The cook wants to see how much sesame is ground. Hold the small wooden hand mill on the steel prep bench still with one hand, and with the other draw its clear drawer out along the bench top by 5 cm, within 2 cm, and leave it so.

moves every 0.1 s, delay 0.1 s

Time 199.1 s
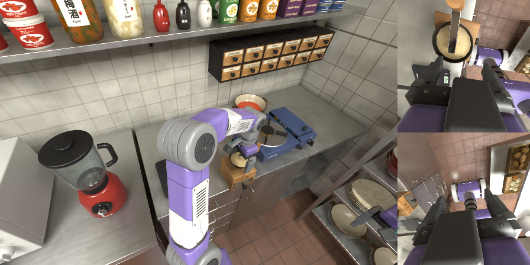C545 R615635282500600500539500408094e571576221 L543655361500600500539500408094e494568311

hold
R495505505502496499500 L499497500
R486513513504490498500 L498492501500500499500
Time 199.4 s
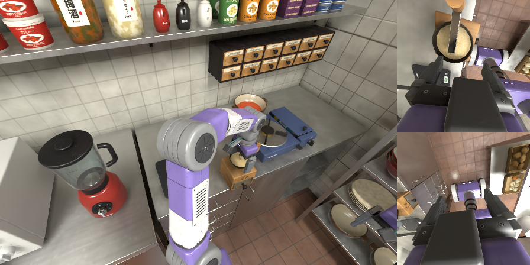C545 R614635282500600500540500408094e571576221 L543655361500600500539500408094e494568311

R477521522506483498500 L496487501501501498500
R471527528507479497500 L494484502501501497500
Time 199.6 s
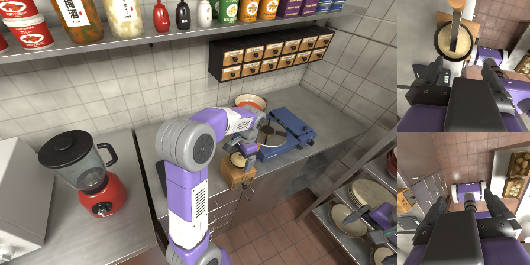C545 R612637285501600503546502411094e570575220 L542653361501600500539500408094e493568311

R468530530508477496500 L494483502501501497500
R467530531509476496460 L494482502501501498500
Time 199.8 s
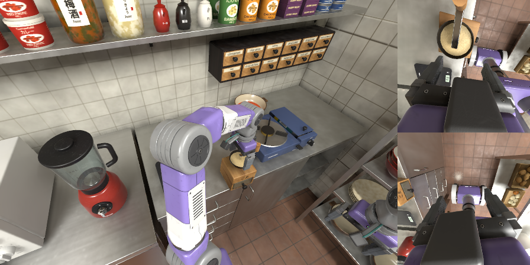C545 R604645292503599510562506422094e569574220 L541649362503600501538500408094e491567309

R467530531509476497460 L493482502501501498500
R467530530509476497468 L492483502501501497500
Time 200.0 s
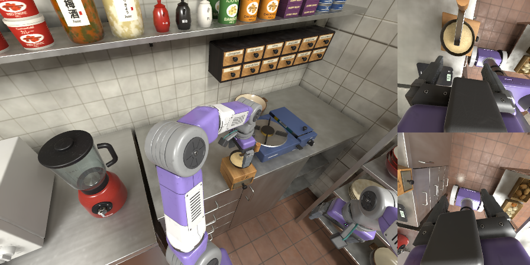C545 R597652299503598517576509435073e569574221 L540645362505600502538500407094e490567307

R467530530509476496500 L490489503501500497500
R466530531509476496500 L488497504501500498500
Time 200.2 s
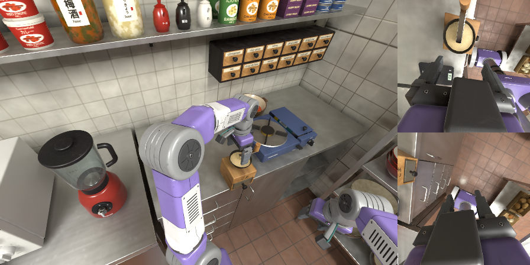C545 R591657304502598522584510447051e569575223 L538642362507600503537500407094e487566305

R466530531509476497500 L488506504501501498500
R467530530509476497500 L490513503501501497500
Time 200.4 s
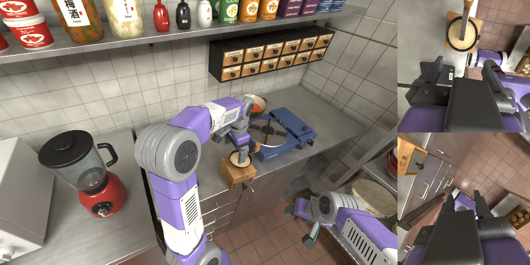C545 R582665312500595530594510468048e570577227 L535641364509600504537500407094e486566304

R467530530509476496500 L493517502501501497500
R467529531509477496500 L494518502501501498500
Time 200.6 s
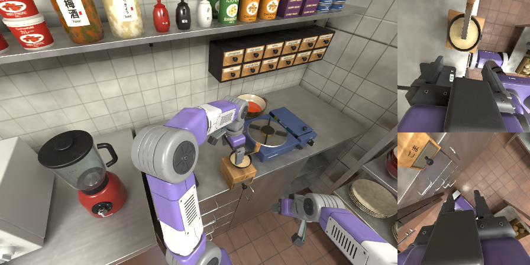C545 R575671319496593536599509486048e571580231 L533645364511599504536500407094e485566303

R468529533509477497500 L494518502501501498500
R471528535509476497500 L494518502501501497500
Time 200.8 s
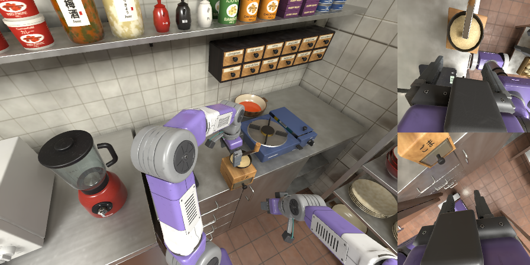C545 R570676324494592540600507500048e572584236 L532648364512599505535500406094e484566303

R478524534508479497500 L495516501
R485518529506484497500 L496512501501500498500
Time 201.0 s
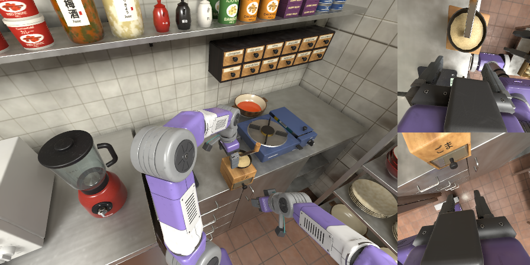C545 R561684333487588545597503522048e574590242 L531652365515599505535500406094e484566303

R493511519504490498500 L498507501
R498504508
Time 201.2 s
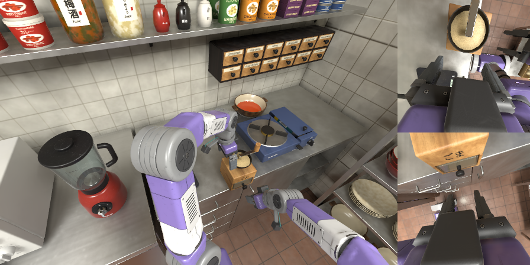C545 R559687339484587546595501533048e575596247 L530655365516598506535500406094e484566304

R500500501501499500500
hold
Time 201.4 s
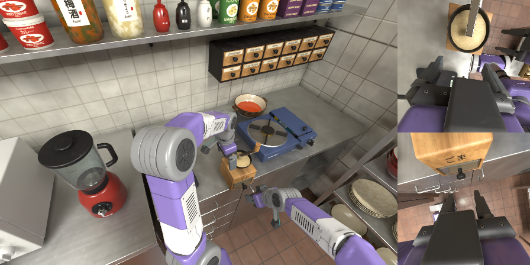C545 R558688340483587547594500534048e576599248 L530655365516598506535500406094e484566304

R501501500
R499503505 L505506502
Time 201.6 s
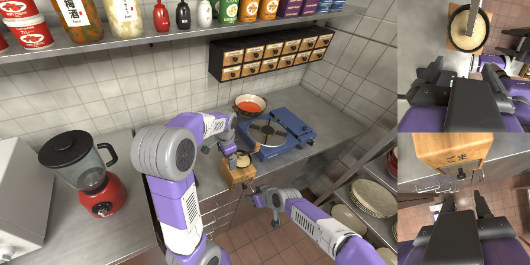C545 R558688340483586547594500535048e576599248 L530655365516598506535500406094e484566304

R496507511 L512514505
R494511517 L516523506
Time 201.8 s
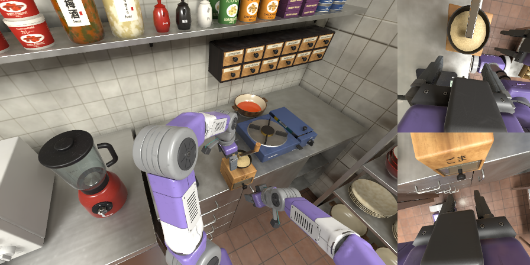C545 R558688342483586547594500535048e576599249 L531657366516598506535500406094e485566305

R493513521 L516529506
R493511520 L513529504
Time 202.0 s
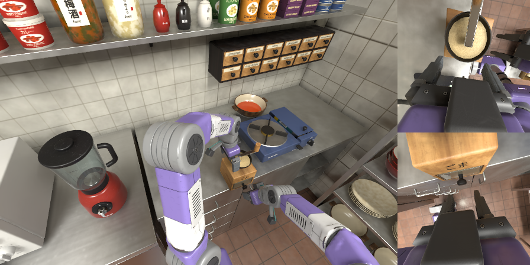C545 R557691345483587547594500535048e575602252 L535662367516598506535500406094e488567308

R493509516 L509525503
R495507512 L505519502
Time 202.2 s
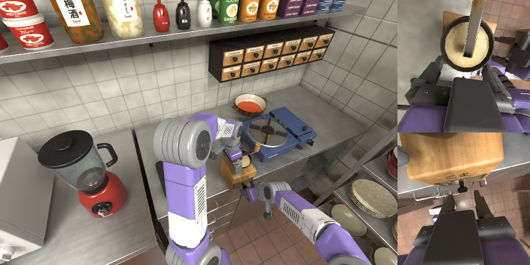C545 R555693349483587547594500535048e573606256 L537667368516599506535500406094e492569312

R497505509 L502514501
R498502505 L500509500
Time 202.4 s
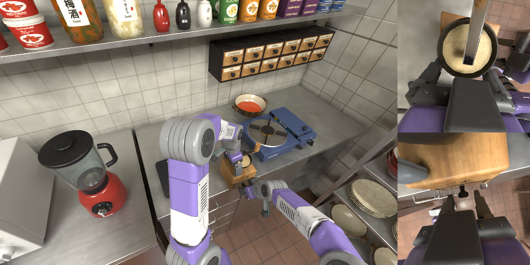C545 R554695352483587547594500535048e572608258 L538672368516598506535500406094e494570315

R499501502 L500504500
hold
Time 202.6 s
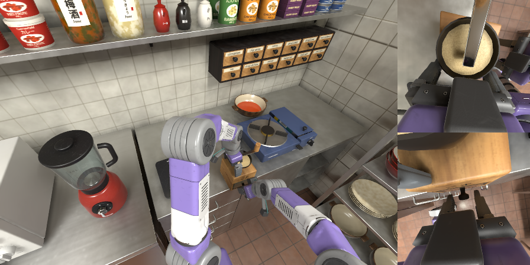C545 R554695353483587547594500535048e571609259 L539673369517598506535500406094e495570316

hold
R501500501500500500460 L500504500500500500479
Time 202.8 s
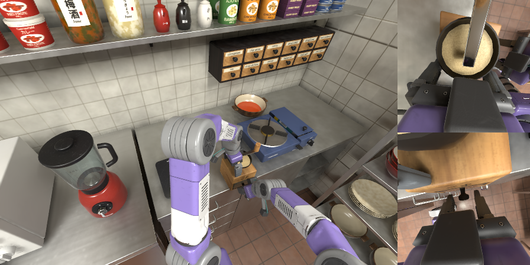C545 R554695353483587547594500535048e571610260 L539673369516598506535500406094e495570316

R501500500500500500460
R500500500500500500460
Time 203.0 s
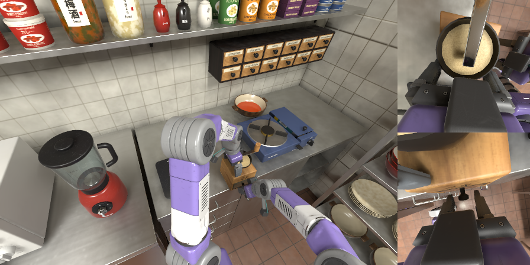C545 R554695353483586547594500535048e571610260 L539673369517598506535500406094e495570316

hold
R500500501500500500464
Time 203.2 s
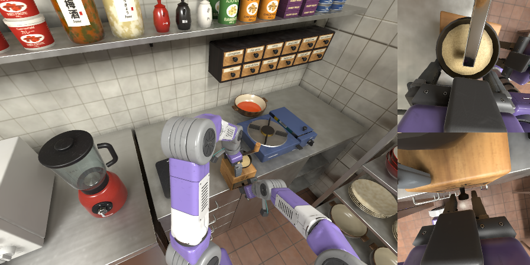C545 R554695353483586547594500535028e571610260 L539673369517598506535500406090e495570316

hold
hold
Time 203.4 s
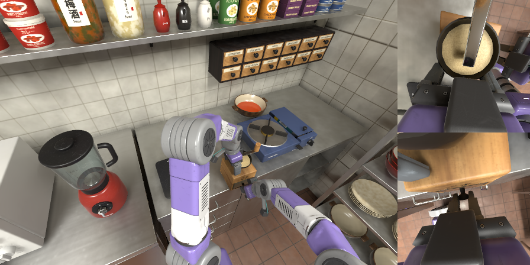C545 R554695353483586547594500535023e571610260 L539673369517598506535500406079e495570316

R501500498
R503500494
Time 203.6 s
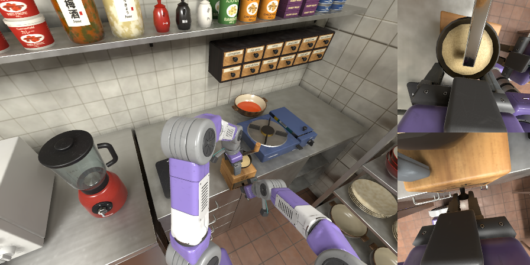C545 R554695353483586547594500535023e571609260 L539673369517598506535500406079e495570316

R505500489
R506500485
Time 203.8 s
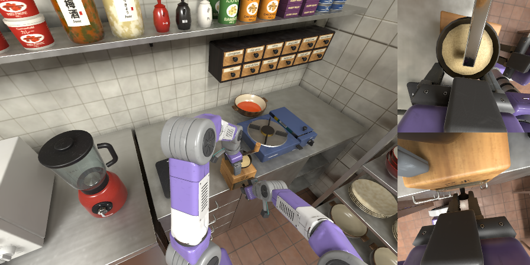C545 R555695351483586547594500535023e572609259 L539673369517598506535500406079e495570315

R507500484
R507500483
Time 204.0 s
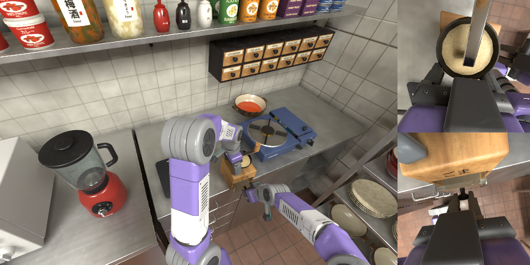C545 R556695348483586548594500535023e573607257 L539673369517598506535500406079e495570316

R506500485
R505500488
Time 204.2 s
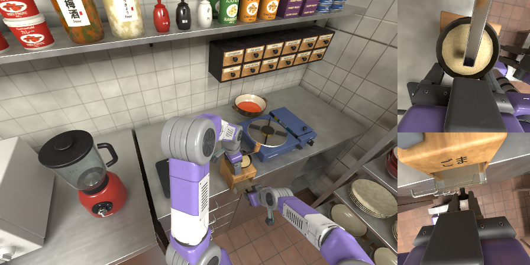C545 R557695344483586548594500535023e575605254 L539673369517598506535500406079e495570316

R503500493
R502500497
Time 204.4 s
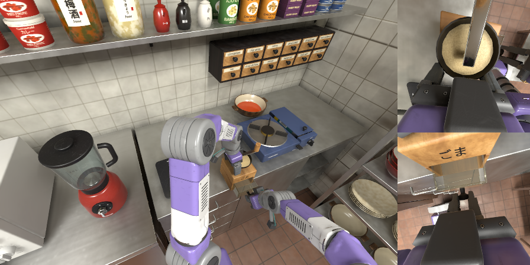C545 R558695342483586548594500535023e576603253 L539673369517598506535500406079e495570316

hold
hold
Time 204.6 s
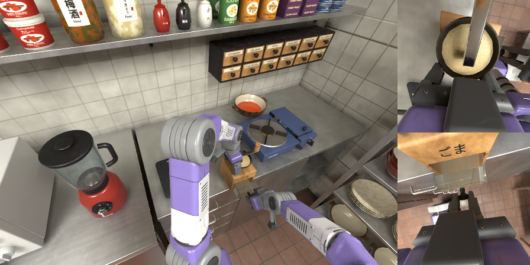C545 R558695341483586547594500535023e576603252 L539673369517598506535500406079e495570316

R501500500499500500517 L500504500500500501515
hold
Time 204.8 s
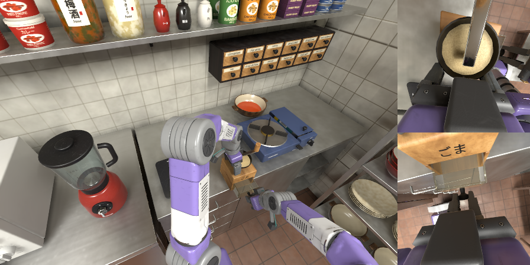C545 R558695341483586547594500535023e576603252 L539673369517598506535500406079e495570316

hold
hold
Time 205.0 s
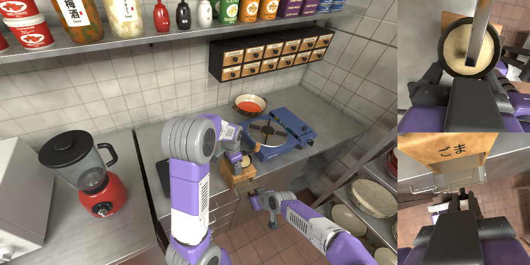C545 R558695341483587547594500535023e576603252 L538673369516598506535500406092e495570315

hold
hold
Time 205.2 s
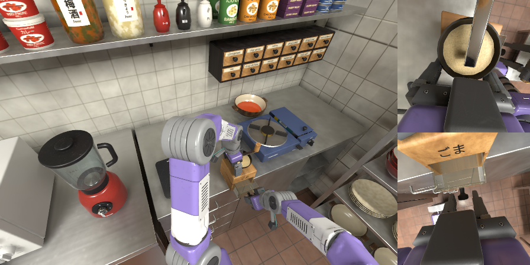C545 R559695341483587547594500535040e576603252 L538673369516598506535500406093e495570316

R500500499 L500502499
R502496495 L499495498
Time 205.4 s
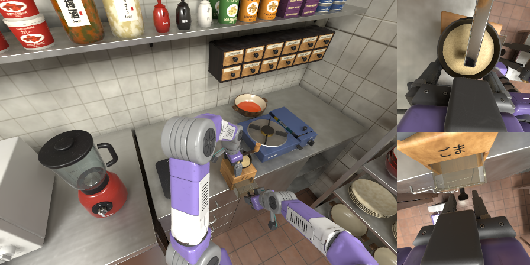C545 R558695341483587547594500535040e576603252 L538673369516599506535500406093e495570316

R505491489500500500540 L497484498
R506485481500500500540 L492471497
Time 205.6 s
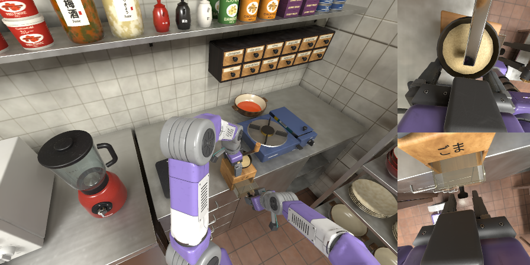C545 R559694339483587547594500535040e576602251 L538671368516599506535500406094e495570315

R508480476500500500540 L487465495
R510479475500500500540 L483464493
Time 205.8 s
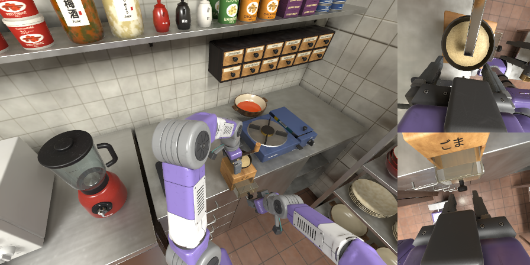C545 R560690335483587547594500534048e577599247 L536665367516599506535500406094e492569312

R509481476500499500539 L481466493
R507485480 L483473494
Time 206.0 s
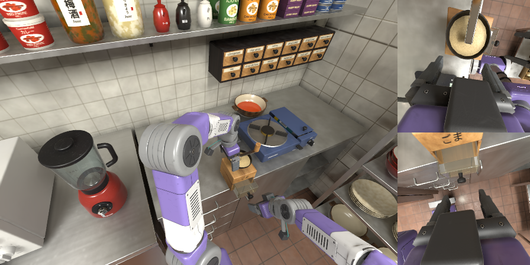C545 R562687331483587547594499534069e579594241 L533659366516598506535500406094e487567307

R506489486 L488481495
R503494493 L494491498
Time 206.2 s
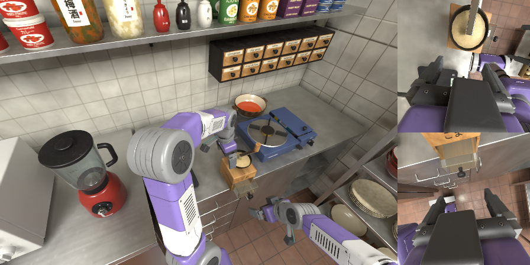C545 R564683326483587547594499535094e580591237 L529651365516598507535500406094e483566303

hold
hold
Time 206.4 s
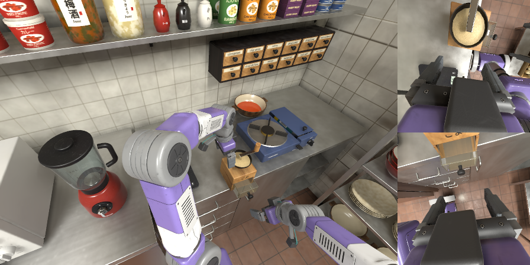C545 R564682324483587547594499535094e581590234 L528650364516599506535500406094e482566301

L500500500
hold
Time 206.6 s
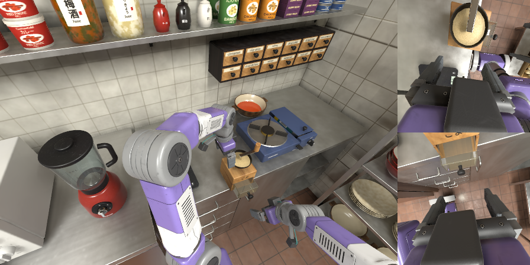C545 R564682324483587547594500535094e581590234 L528650364516599506535500406094e482566301

hold
hold
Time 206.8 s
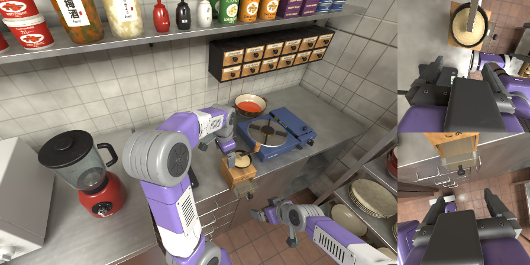C545 R564682324483587547594500535094e581590234 L528650364516599506535500406094e482566301

hold
hold
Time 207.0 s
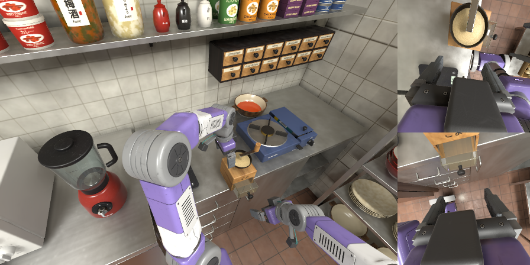C545 R564682324483587547594500535094e581590234 L528650364516599506535500406094e482566301

hold
hold
